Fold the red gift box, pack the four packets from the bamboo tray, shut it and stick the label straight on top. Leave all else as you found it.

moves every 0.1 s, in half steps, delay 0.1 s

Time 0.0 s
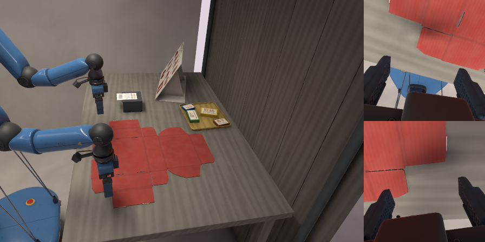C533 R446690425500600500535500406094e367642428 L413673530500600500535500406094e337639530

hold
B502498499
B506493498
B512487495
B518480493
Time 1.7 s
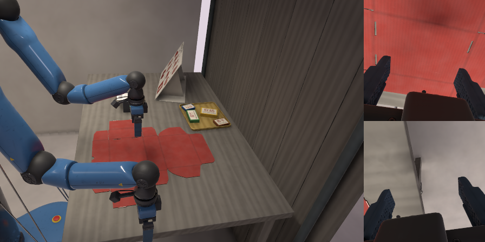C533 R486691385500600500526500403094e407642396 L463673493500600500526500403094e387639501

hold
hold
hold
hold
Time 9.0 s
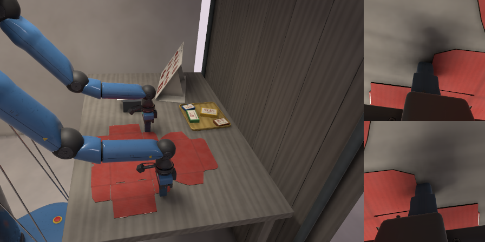C533 R498710435501600499525499403000e422634414 L470710540500600501526501403000e395634518

R491460524 L503460476
R490456529 L505458472
R490464531 L507464466
R491478527 L506476470
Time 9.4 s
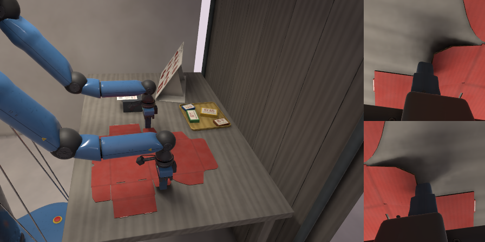C533 R497701438501600498525498403000e421635415 L471701537500600502526502403000e394634517

R497506509 L503506491
R502532489506498503500 L496534513494502500500
R505558477519498506500 L494560524481502496500
R505570474527500509500 L492570526471500492500
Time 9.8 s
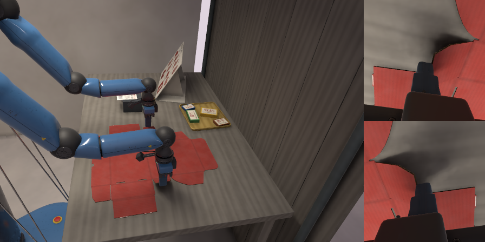C533 R497700438501600500525500403000e421635415 L471700537500600500526500403000e394634517

R504548484521500506500 L495546514479500494500
L497514506491500497500
hold
R499500499
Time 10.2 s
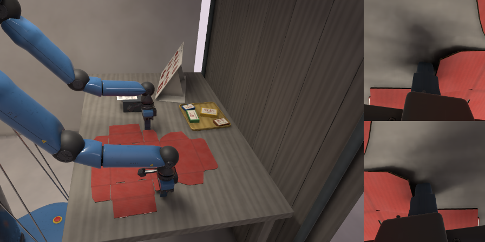C533 R498710434496599513525514404000e424633411 L470710540504599486525486404000e395633522

hold
hold
hold
L499500501
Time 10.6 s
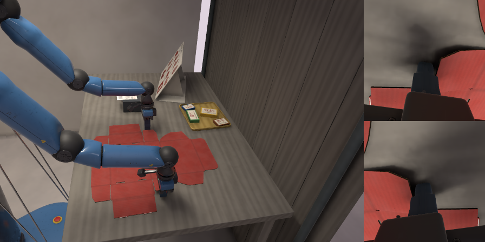C533 R498710434496599513525514404000e424633411 L470710541504599486525486404000e395633522

L499500501
hold
hold
R497498509504500501500 L503498491496500499500
R495494520509500503500 L506494481491500497500
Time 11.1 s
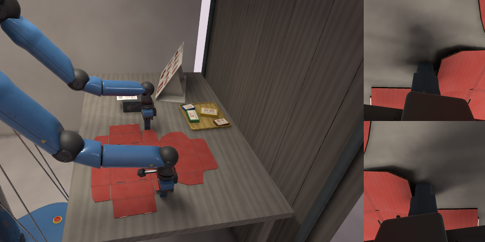C533 R498710435496599514525514404000e424633411 L470710541504599486525485404000e395633522

R495482523520500505500 L506482479480500495500
R494470524530500509500 L506468476470500491500
R490464534530500509500 L509462467470500491500
R486462544524500506500 L511462456476500494500
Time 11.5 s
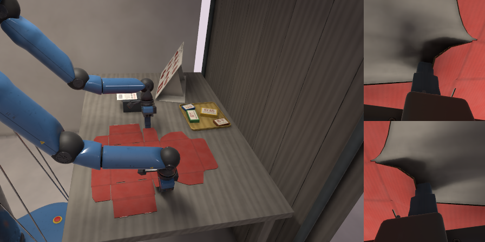C533 R497705439492595529524530408000e424633409 L471705537508595470524469408000e394633524

R485466554 L514466444489500498500
R486466556499500499500 L515466446501500501500
R485474557494500497500 L515476443506500503500
R482486560493500499500 L515488440507500501500
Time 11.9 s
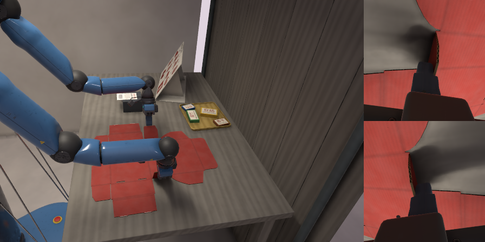C533 R495698448491593535524536410000e422635411 L474698527509593465524463410000e393634521

R482504563489500498500 L516504436511500502500
R482524566484500496500 L518522434516500504500
R485546557489500498500 L515544443511500502500
R489556541 L511556459
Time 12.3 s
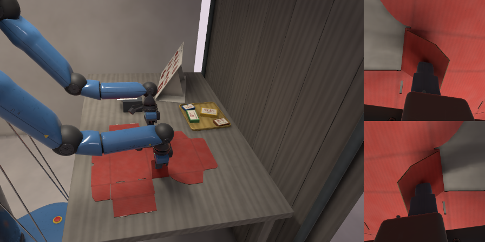C533 R490700464493596526525527407000e421634418 L478700512507596474525473407000e395634514

R494544521 L505544477
L501518493
R501480493 L497480506
R505448480 L495448520
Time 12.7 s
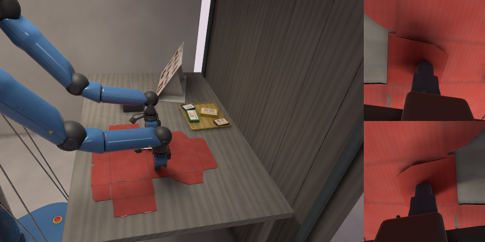C533 R489707468493597525525526407000e422632422 L479707507507597475525474407000e398633511

R510440457 L489438541
R516446439499500499500 L482448563
R521466421493500499500 L479468579506500503500
R522484409489500498500 L475484589510500504500
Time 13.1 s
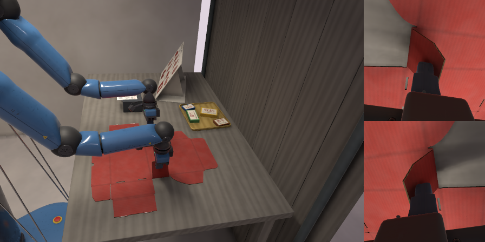C533 R492695457494597524525525406000e420635417 L476695518507597475525474407000e394635514

R515494396489500498500 L462494596513500504500
R499498390489500498500 L445498597513500504500
R472500395487500496500 L423500576513500504500
R446502408486500498500 L405500551513500504500
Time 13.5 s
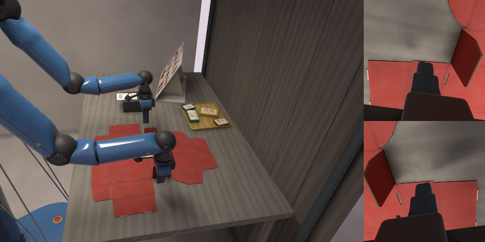C533 R494694435496599516525516405000e418637410 L467694539504599484525483405000e390637520

R420504425486500498500 L393504526513500504500
R413508432487500496500 L392508516513500504500
R438522423487500496500 L408522537514500505500
R472538413486500498500 L433538563513500504500
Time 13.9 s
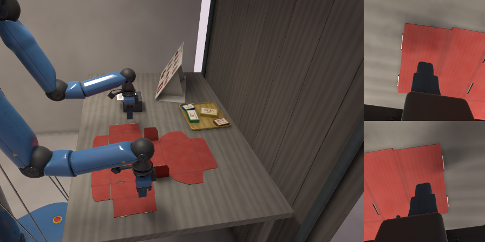C533 R479695420498600508525508404000e402645404 L447695544502600492526492404000e373645517

R495558435490500499500 L465558555509500503500
R506570467494500500500 L488572530506500503500
R504560490 L498558511
R500536500 L500534500
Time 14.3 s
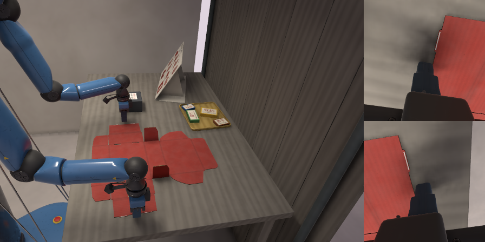C533 R476708406499600500525500403000e396647401 L437708555500600499526499403000e367647516

R499514501 L500514497
L500506497
hold
hold
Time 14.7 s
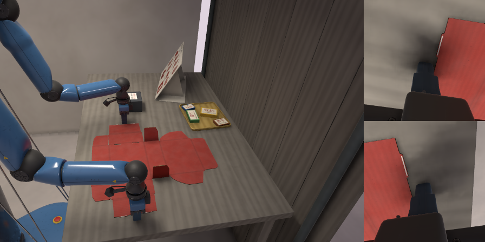C533 R476710406500600500525500403000e397647401 L437710555501600500526500403000e367646516

R493506513 L500506486
R491504522 L499504477
R491500522 L501500479
R496492513 L501492487
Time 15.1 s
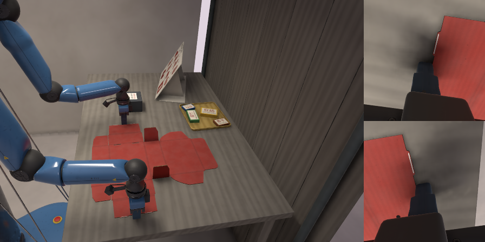C533 R475710408500600499525499403000e396647402 L437710553500600501526501403000e367647516

R496480513 L502480486
R493468516 L502470483
R491460522 L505460477
R490458529 L505456472
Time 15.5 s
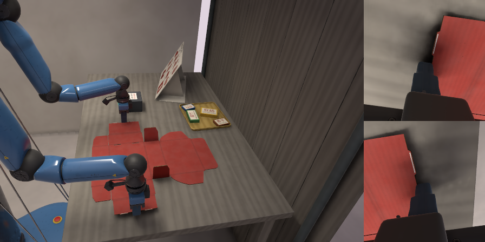C533 R475705409501600498525498403000e395647402 L437705552500600502526502403000e366647515

R489456539504498501500 L509456462
R489464539 L510466460
R496500513 L502502489
R506542479506498503500 L494542521493500499500
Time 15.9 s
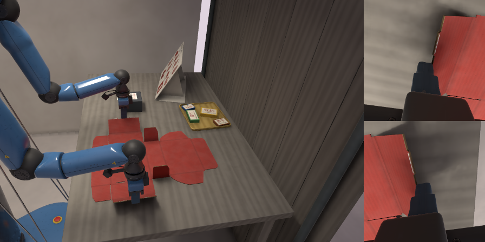C533 R474696414501600499525498403000e395647403 L438696547500600502526501403000e366647514

R509568467519500506500 L491568533481500496500
R508572471529500508500 L491572527470502494500
R504546484521500506500 L495546514479500494500
R500514494
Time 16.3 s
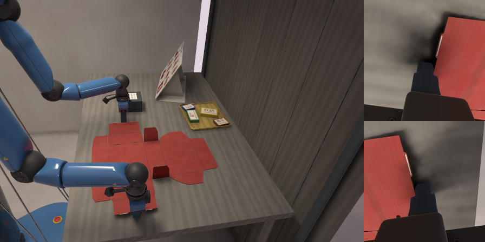C533 R476710407496599512525512404000e397647400 L437709554503599487526487404000e367646518

R499500499501500499500 L497500500499500499500
hold
hold
R497498509504500501500 L502498489497500500500
